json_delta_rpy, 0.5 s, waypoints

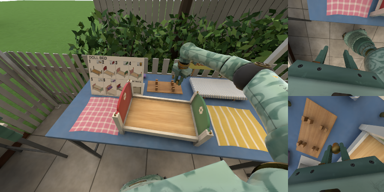R 595 -370 952, 0 0 -100, -93 -37 0, 25. L 338 333 1102, -1 1 -100, -48 -88 0, 50. Base. Head -14 47. Camera 143 -19 1375, 66 -16 -73, -24 -97 0

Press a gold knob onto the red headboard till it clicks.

{"right": {"position": {"x": 41.4, "y": 120.2, "z": 115.9}, "rotation": {"roll": 0.1, "pitch": 0.2, "yaw": 14.8}, "grip": 0.00}, "left": {"position": {"x": -0.2, "y": 0.0, "z": 0.2}}, "base": {"forward": -0.1, "left": 0.0, "turn_left": 0.0}}
